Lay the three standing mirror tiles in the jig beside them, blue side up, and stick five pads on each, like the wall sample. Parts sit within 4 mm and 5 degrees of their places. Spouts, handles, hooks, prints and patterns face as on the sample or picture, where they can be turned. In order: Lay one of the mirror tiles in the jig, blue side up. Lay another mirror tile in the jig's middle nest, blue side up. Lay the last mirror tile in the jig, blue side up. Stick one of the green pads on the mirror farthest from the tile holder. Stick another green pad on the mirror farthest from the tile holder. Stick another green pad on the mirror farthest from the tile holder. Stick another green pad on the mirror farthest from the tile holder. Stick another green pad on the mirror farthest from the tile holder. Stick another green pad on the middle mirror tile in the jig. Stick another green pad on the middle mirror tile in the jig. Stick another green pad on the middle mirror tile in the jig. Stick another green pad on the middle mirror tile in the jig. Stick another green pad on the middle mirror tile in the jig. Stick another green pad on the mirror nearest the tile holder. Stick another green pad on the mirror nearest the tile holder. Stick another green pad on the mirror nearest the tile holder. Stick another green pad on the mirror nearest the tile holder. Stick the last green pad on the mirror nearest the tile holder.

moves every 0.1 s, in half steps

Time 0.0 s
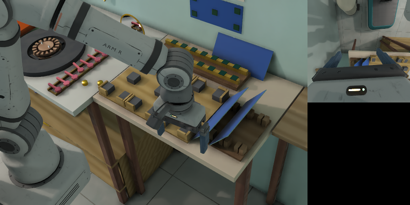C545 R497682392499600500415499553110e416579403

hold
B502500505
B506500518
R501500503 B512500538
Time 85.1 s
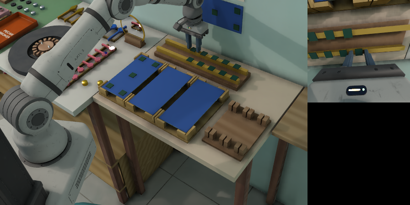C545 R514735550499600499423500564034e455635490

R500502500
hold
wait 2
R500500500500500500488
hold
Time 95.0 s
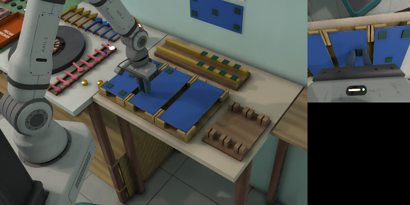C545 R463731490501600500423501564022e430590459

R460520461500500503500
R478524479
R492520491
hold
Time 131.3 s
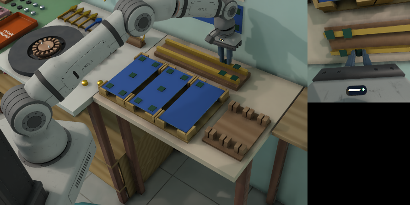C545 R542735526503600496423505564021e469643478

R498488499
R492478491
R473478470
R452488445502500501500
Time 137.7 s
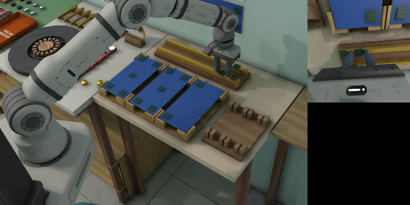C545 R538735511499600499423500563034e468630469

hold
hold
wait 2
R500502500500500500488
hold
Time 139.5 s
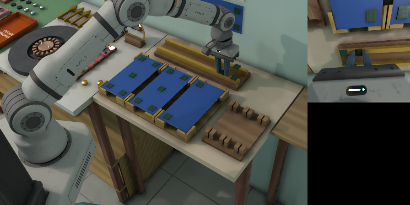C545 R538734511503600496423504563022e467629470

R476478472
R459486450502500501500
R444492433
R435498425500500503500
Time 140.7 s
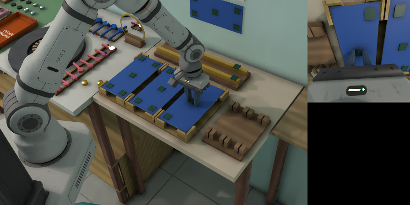C545 R507734475499600500423500563022e454602452

R500510497
R500504500
hold
hold
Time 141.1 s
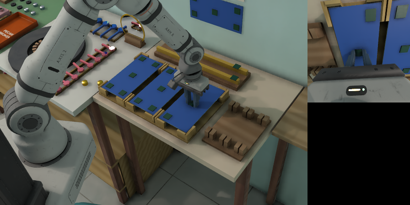C545 R507736475499600499423500563022e455603452

hold
R502500501
R502502501500500500506
R502502501
hold
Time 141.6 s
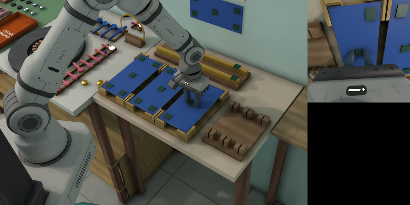C545 R507736475499600499423500563028e455603452

hold
R500498500
R498492499
R498486499
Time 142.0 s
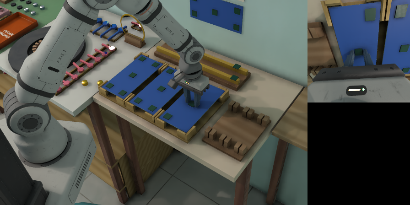C545 R507735475499600499423500563028e455603452

hold
hold
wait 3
R500498500500502500479
hold
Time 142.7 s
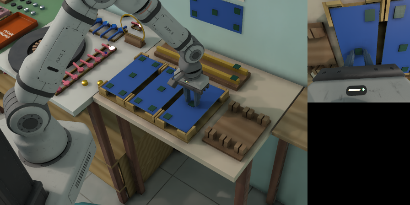C545 R507734475499600499423500564028e454602451

R501500498
R501504498
R500510500
R500514500
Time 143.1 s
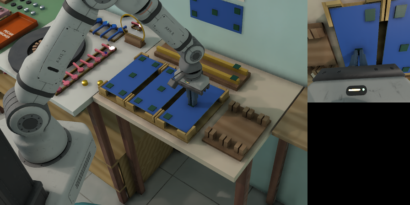C545 R507735475499600499423500564004e455603452

hold
R500506500
R500494500
R505482504500500500530
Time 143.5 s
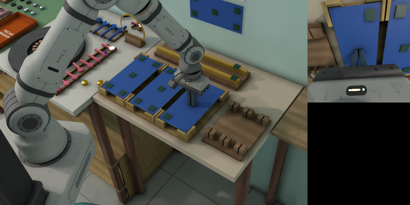C545 R507735475499600499423500564004e454602451

R525470523
R545470546
R565484565
R576494574
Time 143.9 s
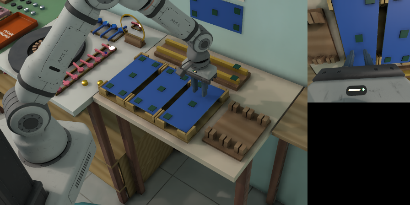C545 R516730483499600499423500564033e456605455

R579498577
R579500577
R581500578
R581500578
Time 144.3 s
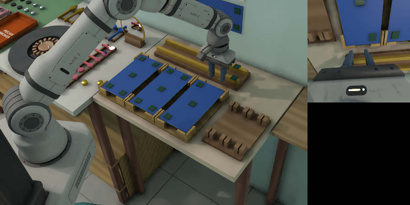C545 R531730498499600499423500564034e465620463

R579500577
R575502573
R562512560
R546520541
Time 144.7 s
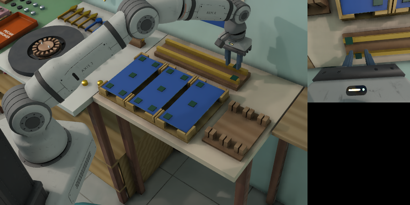C545 R549731515499600499423500564034e473642471

R526522522
R509520508501498498500
R502512501
R500504500
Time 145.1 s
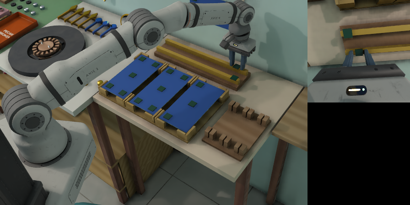C545 R552735518499600499423500564034e475651473

hold
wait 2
R500502500500500500488
hold
hold
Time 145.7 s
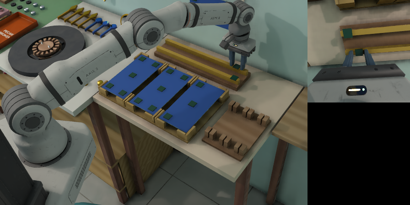C545 R552735518499600499423500564033e475651473

hold
hold
R501502498500500500497
R501500498502500501500
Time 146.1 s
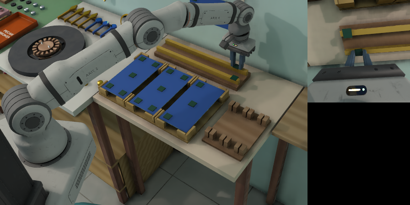C545 R552735518499600499423500564024e475651473

R501500498505500507500
R501500498505500507500
R501500498505500504500
hold
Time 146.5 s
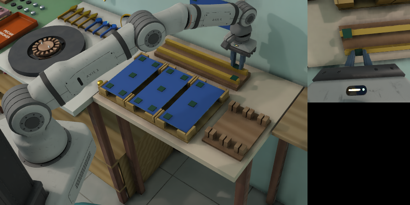C545 R552735518496600502423495564024e476652472

hold
hold
hold
hold
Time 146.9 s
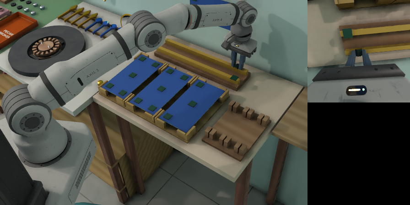C545 R552735518496600503423495564021e476653472

hold
hold
hold
R498488499
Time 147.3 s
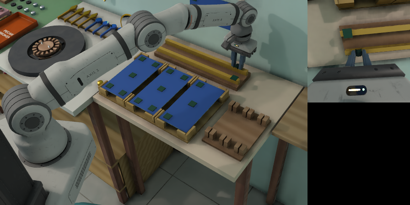C545 R552735518496600503423495564021e476653472

R494478492
R477478468498500499500
R459488443
R444492427497500497500
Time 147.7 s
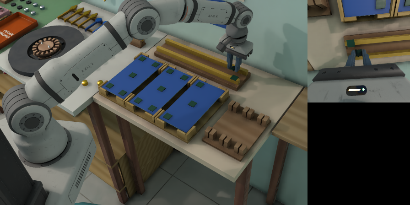C545 R546731510497600502423496564021e473639469

R437496419497500497500
R436500418497500497500
R439502420
R450510435498500499500
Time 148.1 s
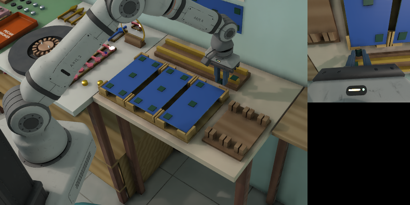C545 R533731493499600501423499564021e466619460

R462520452
R478524474497500500500
R492520491
R498514499
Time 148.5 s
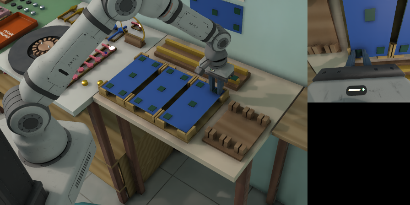C545 R529735488499600500423500564021e465616458

hold
hold
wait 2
R500500500500500500507
hold
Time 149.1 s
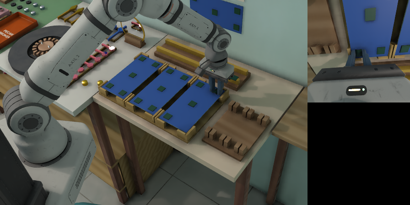C545 R529736488499600499423500564021e465616458

hold
hold
R500494500
R500488500
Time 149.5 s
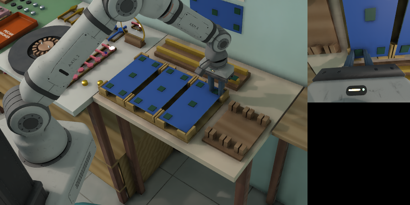C545 R529736488499600499423500564028e465616458

R500488500
hold
R500498500
hold
hold
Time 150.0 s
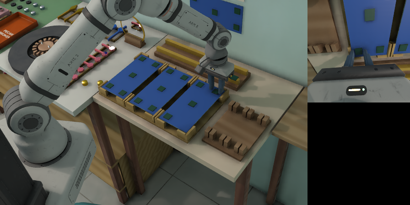C545 R529734488499600499423500564028e464615458

hold
R500500500500498500480
R500500500500496500500
hold
R500504500
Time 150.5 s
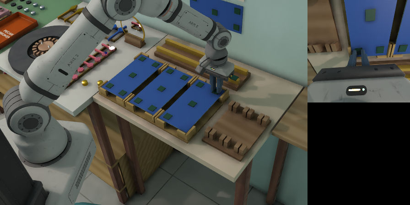C545 R529734488499600499422500562013e464615458

R500510500
R500514500
hold
hold
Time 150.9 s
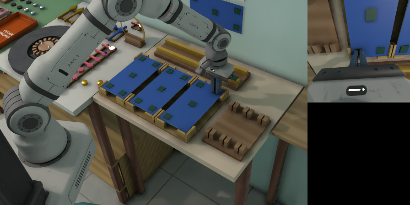C545 R529735488499600499422500562006e465616458

R500494500
R503482503500500500528
R521470518
R545468537500502500500
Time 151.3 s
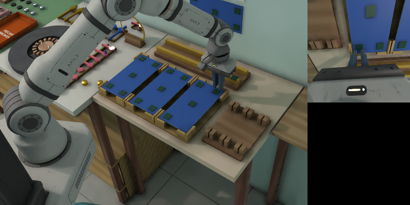C545 R532731490499600499422500562015e464616458

R563482553
R572496557500502500500
R560512547
R541524535
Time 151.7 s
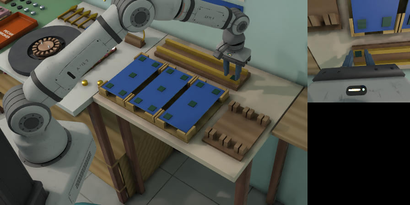C545 R546732501499600499423500563034e471629463

R521526518
R508520506
R500510500
R500504500
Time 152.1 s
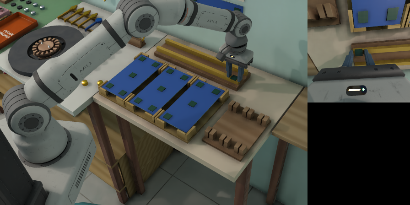C545 R547735503499600499423500563034e473635465

hold
hold
hold
R500502500500500500488
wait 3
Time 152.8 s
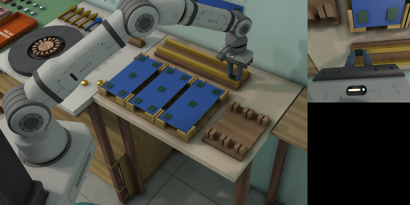C545 R547735503499600499423500563024e473635465

R500500500498500499500
R500500500495500493500
R500500500495500493500
R500500500495500496500
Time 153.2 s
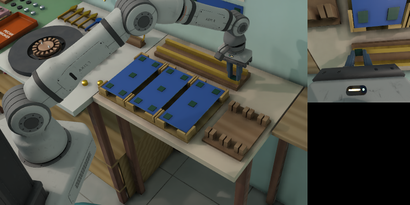C545 R547735503502600497423504563024e472634466

hold
hold
hold
hold
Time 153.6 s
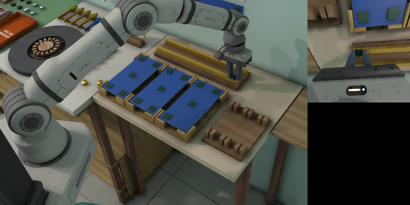C545 R547735503503600496423505563022e472633466

hold
hold
hold
R498488499
R494478492
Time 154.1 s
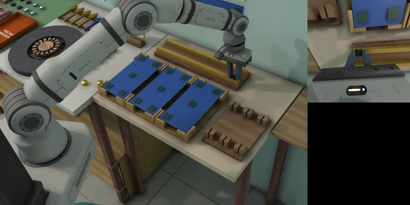C545 R547734503503600496423505563022e472633466

R476478472
R453486450502500501500
R437494435
R431498427502500501500
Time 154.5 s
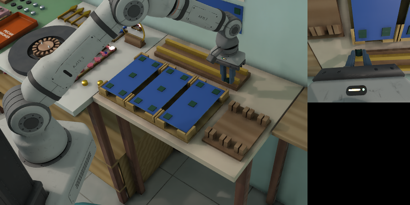C545 R538731493502600497423504563022e467621461

R429500423
R429498423500500503500
R428498424
R428500424500500503500
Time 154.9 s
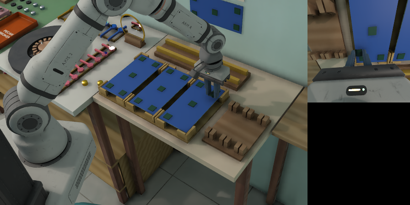C545 R523731477502600498423503563022e459607452

R428500424
R429500423502500501500
R431500424502500504500
R436502431
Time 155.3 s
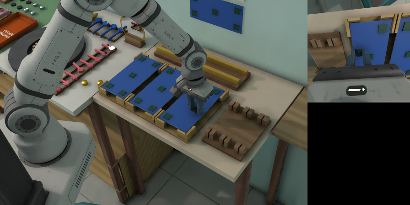C545 R507731460500600499423501563022e452598443

R447510445
R461520460
R480522478
R492520491
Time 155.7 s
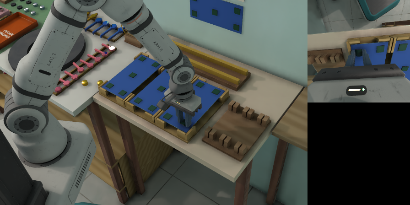C545 R499733451499600499423500563022e451596439

R498512499
R500504500
hold
hold
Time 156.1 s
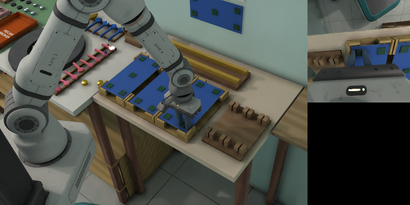C545 R498736451499600499423500563022e452597439

hold
R500500500500500500506
hold
hold
hold
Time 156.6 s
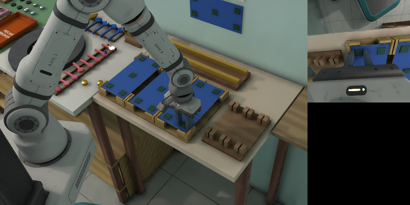C545 R498736451499600499423500563028e452597439

R500496500
R502488501502502501500
R503488500
R501494498
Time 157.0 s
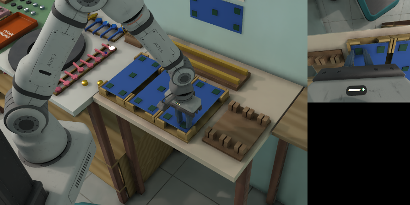C545 R499734451499600500423499564028e451596439

hold
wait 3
R499498502501498498480
hold
R497500500
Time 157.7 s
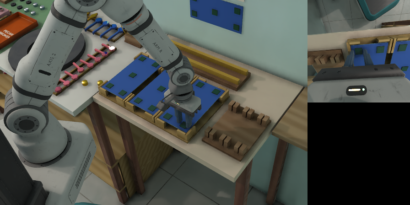C545 R498734451499600500423499563026e450595438

R500504500
R500510500
R500514500
R500510500
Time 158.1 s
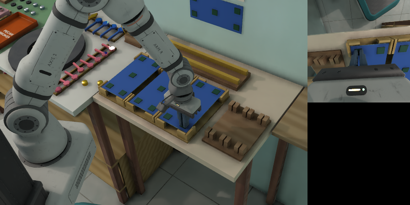C545 R498735451499600500423499563005e451596439

R500506500
R500496500
R500480503500500500528
R494454516
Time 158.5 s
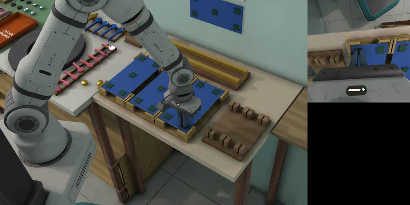C545 R498733451499600500423499563005e450595438

R486432530500500500540
R479424547500500500540
R473424561500500500540
R470422567500500500535
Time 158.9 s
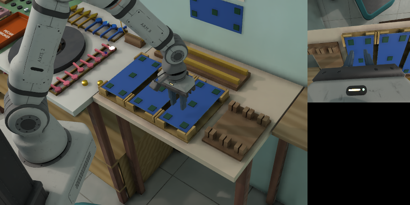C545 R494718461500600500423500563034e437588440

R470422567
R470422567
R472424568
R472424568
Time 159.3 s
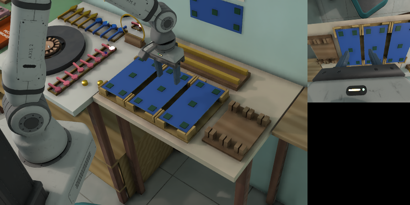C545 R488701475500600500423500563060e424582441

R472424565
R473424563
R474428562
R478440552
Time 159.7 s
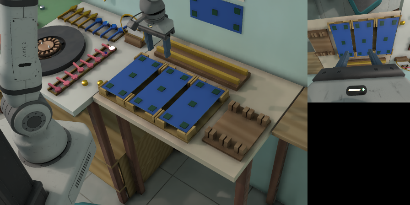C545 R482685489500600500423500563060e416580442

R481454541
R488468527
R493480518
hold
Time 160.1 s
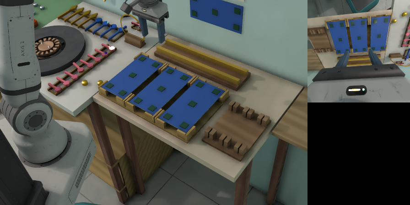C545 R479677496500600500423500563060e413579442

hold
hold
R500500500
hold
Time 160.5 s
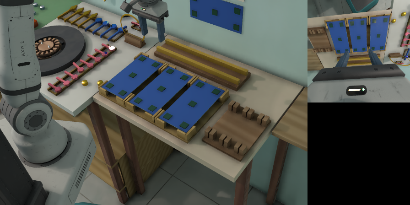C545 R479677496500600500423500563060e413579442

hold
hold
hold
hold
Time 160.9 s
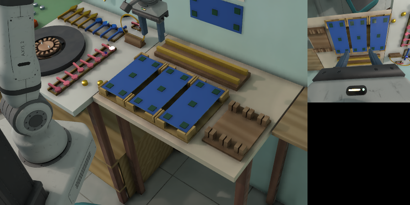C545 R479677496500600500423500563060e413579442

done
